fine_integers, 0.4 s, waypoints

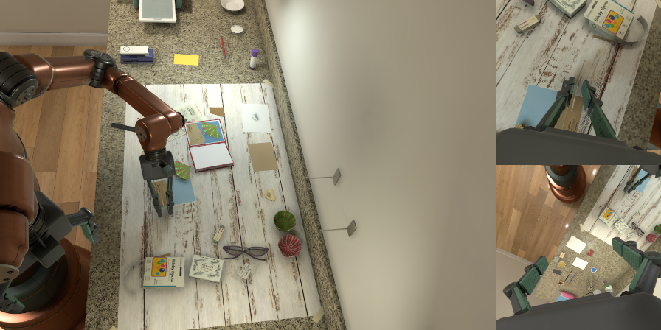R 509 19 487, 0 0 -100, 0 100 0, 138. L 378 382 24, 41 -29 -86, -58 -81 0, 19. Camera 846 -28 1197, -26 50 -82, 79 60 12
50887,1882,48670,21,-31412,-5,13799,37782,38172,2366,27497,-8835,7417,1936

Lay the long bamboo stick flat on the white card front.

50948,1855,48661,16,-31409,-10,13800,37818,38094,2124,27487,-8846,7432,0
